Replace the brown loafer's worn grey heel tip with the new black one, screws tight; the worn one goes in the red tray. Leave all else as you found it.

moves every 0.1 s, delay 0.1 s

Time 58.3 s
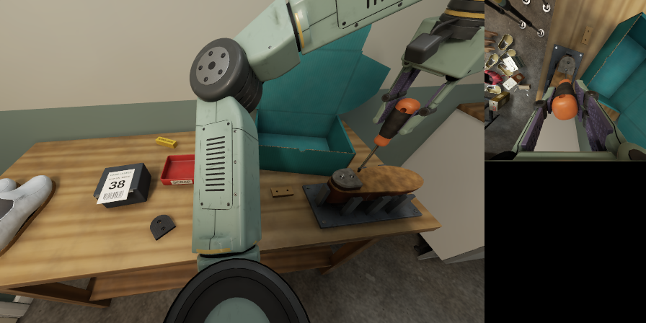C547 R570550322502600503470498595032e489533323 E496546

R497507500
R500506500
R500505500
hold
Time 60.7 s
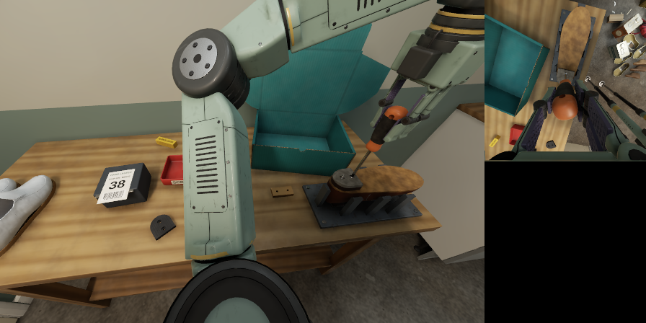C547 R570553322502600503543502410032e486529320 E496546

R499503501498441498500e498502501
R499503501498439499500e497497497
R499503500499440499500e496494495
R499503499499441499500e496496497
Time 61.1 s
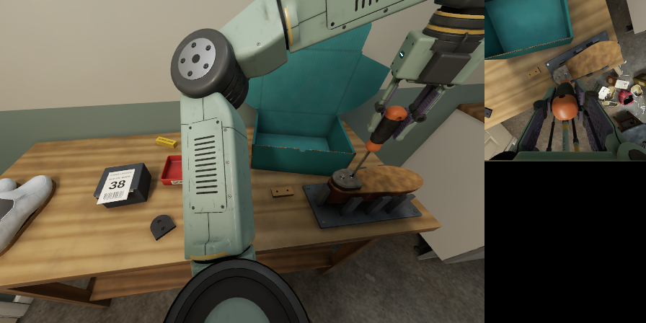C547 R569553323502600502597498476032e485529319 E496546

R500503500499439499500e498499499
R500503500498440499500e499501500
R500503499499440498500e499502501
R500503499499444498500e499502501
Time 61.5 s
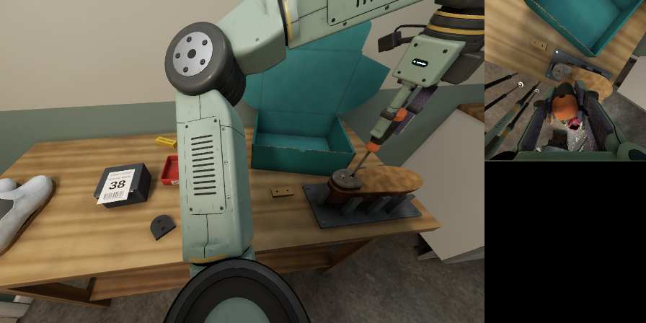C547 R569553322502600502581497559032e485527318 E496546

R501503500499463499500
hold
hold
hold
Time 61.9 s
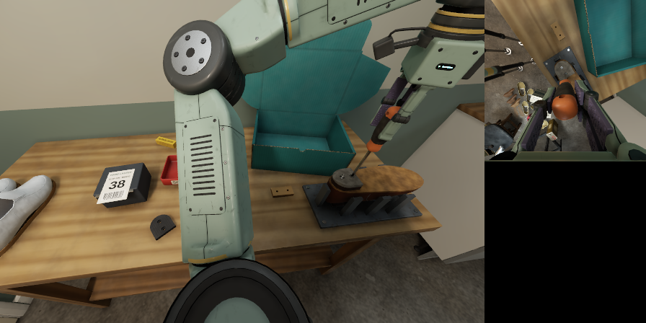C547 R569552322502600503540497592032e484527318 E496546

R500498501500502500500
R499494501500509500500e503504504
R499494501501528501500e508512511
R500497501501546501500e511519515
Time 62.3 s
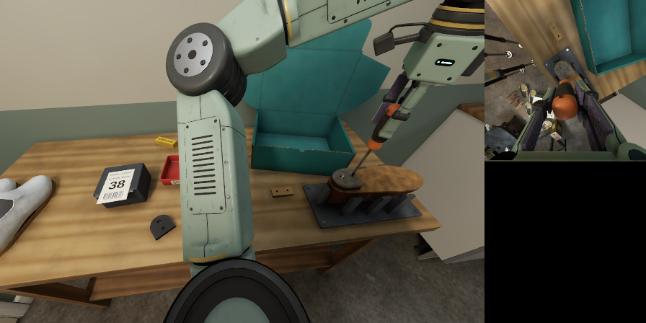C547 R568551322502600502549497587032e485528318 E496546

R501499501501556502500e510517512
R501500501501557502500e505507505
R501500501502558501500e502501501
R501500501502558501500e501500500
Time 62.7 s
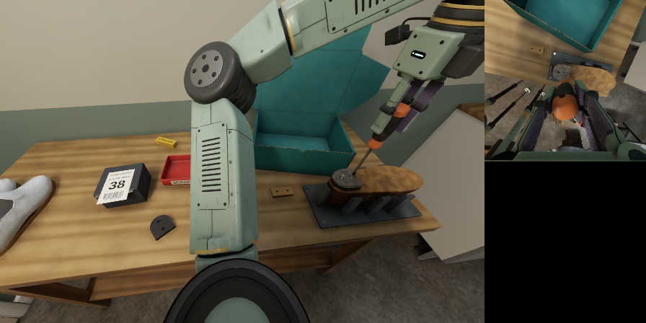C547 R569551322502600502597498523032e488534323 E496546

R501500501501557501500e501500500
R502499501501557502500e502499500
R502500501501558502500e502499500
R502500501502559501500e501500500
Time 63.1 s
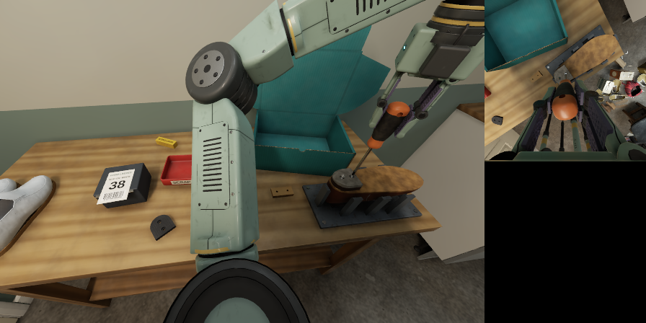C547 R569551323502600502575500434032e489534323 E496546

R502500500501557501500e501500500
R502499500501559501500e501500500
R502499500501559501500e501499499
R501500500502558501500e501500500
